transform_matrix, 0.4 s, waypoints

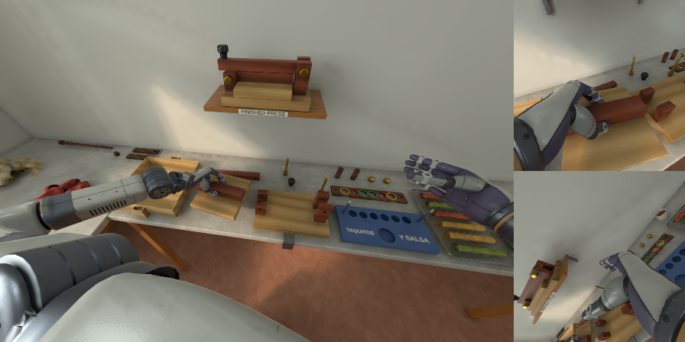R 521 -162 368, 26 96 -9, 92 -27 -27, 96, tips 15 -12 123, 21 106 124, 4 106 125, -13 107 122, -28 104 102. L 436 345 117, 23 -49 -84, -97 -22 -14, 34, tips 14 -21 124, 23 -70 125, 7 -71 125, -10 -42 56, -22 -42 51. Base. Head 26 46. Camera 123 35 634, 63 30 -71, 43 -90 0
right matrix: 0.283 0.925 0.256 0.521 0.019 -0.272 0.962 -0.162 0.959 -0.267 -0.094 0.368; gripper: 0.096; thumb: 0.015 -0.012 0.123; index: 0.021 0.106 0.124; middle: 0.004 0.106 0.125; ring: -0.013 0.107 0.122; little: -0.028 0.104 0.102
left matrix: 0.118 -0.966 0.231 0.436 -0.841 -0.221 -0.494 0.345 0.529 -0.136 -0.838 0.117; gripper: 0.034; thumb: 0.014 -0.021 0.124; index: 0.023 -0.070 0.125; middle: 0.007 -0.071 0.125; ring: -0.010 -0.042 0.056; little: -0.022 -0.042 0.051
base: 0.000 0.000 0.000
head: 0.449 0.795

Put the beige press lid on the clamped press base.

right matrix: 0.282 0.925 0.256 0.521 0.019 -0.273 0.962 -0.163 0.959 -0.266 -0.095 0.368
left matrix: 0.085 -0.945 0.317 0.483 -0.842 -0.238 -0.484 0.321 0.532 -0.226 -0.816 0.170; gripper: 0.020; thumb: 0.019 -0.058 0.110; index: 0.021 -0.053 0.120; middle: 0.006 -0.052 0.118; little: -0.021 -0.041 0.051
